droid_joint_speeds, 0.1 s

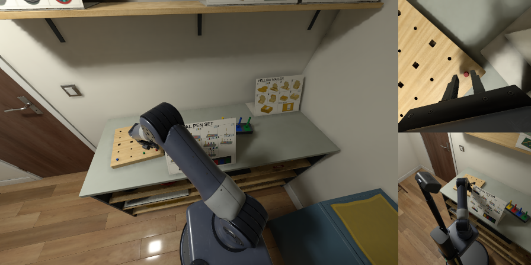R joints -41 61 65 -18 49 77, 539 342 893, 24 -11 -96, -41 -91 0, 30. Torso joints 576. Base. Head -9 49. Camera 18 142 1598, 64 -11 -76, -16 -99 0

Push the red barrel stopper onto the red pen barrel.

[0.01, 0.11, 0.04, -0.04, -0.15, 0.05, 0.73, 0.000, 0.000, 0.000, 0.00, 0.00, 0.00]
